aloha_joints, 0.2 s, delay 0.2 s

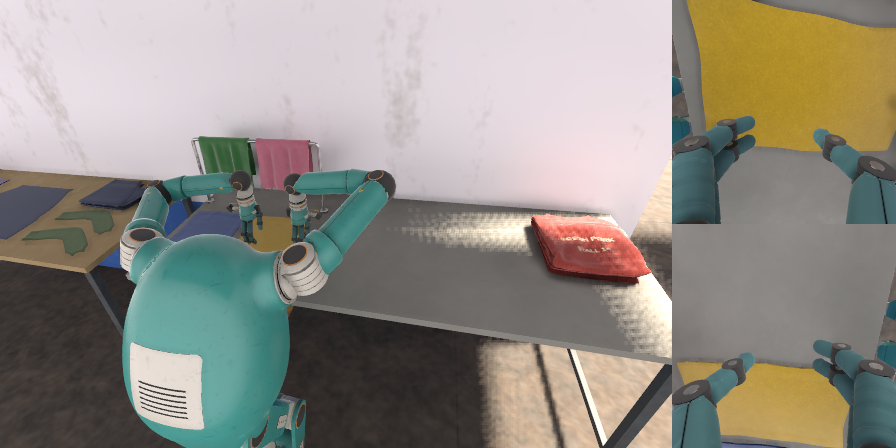R joints 123 60 -88 117 98 -79 -98, 444 -94 932, 9 0 -100, -100 0 -9, 64, tips 0 -41 145, 12 40 147, -12 40 147. L joints 102 57 -62 117 -90 96 83, 444 101 930, 9 0 -100, 100 1 9, 63, tips 0 41 145, 12 -39 146, -12 -39 146. Torso joints 412. Base. Camera -531 -502 1683, 80 23 -55, 24 -97 -6
[1.786, 0.988, -1.089, 2.043, -1.572, 1.675, 1.456, 0.50, 0.000, 0.041, 0.145, 0.012, -0.039, 0.146, -0.012, -0.039, 0.146, 2.139, 1.044, -1.528, 2.043, 1.716, -1.371, -1.703, 0.51, 0.000, -0.041, 0.145, 0.012, 0.040, 0.147, -0.012, 0.040, 0.147, 0.412, 0.000, 0.000, 0.000]

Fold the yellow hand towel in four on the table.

[1.692, 1.101, -1.088, 1.923, -1.585, 1.631, 1.206, 0.53, 0.000, 0.042, 0.145, 0.012, -0.041, 0.146, -0.012, -0.042, 0.146, 2.097, 0.794, -1.521, 1.747, 1.717, -1.377, -1.758, 0.53, 0.000, -0.043, 0.145, 0.012, 0.042, 0.147, -0.012, 0.041, 0.147, 0.412, 0.000, 0.000, 0.000]
